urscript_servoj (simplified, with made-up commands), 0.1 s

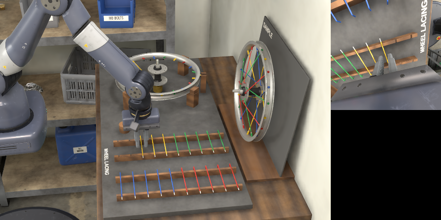R joints 25 45 89 6 48 64, 479 -174 59, 1 8 -100, -100 5 0, 14. Torso joints 542. Base. Camera 334 -1432 1036, 14 82 -56, 98 -17 0
servoj([0.4306, 0.7854, 1.5488, 0.1007, 0.8339, 1.1203])
rq_move(222)
set_torso([0.542])
set_base([0.000, 0.000, 0.0000])

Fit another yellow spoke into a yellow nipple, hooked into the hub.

servoj([0.4319, 0.8056, 1.5503, 0.1028, 0.8119, 1.1162])
set_base([0.000, 0.000, 0.0001])
